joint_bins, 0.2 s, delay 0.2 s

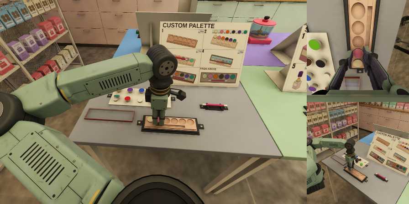R joints -70 101 73 132 70 95 26, 563 9 37, 0 0 -100, -100 0 0, 26. Torso joints 563. Camera 236 6 473, 68 5 -73, 7 -100 0

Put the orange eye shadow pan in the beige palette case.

128 128 128 128 128 128 128 84 128
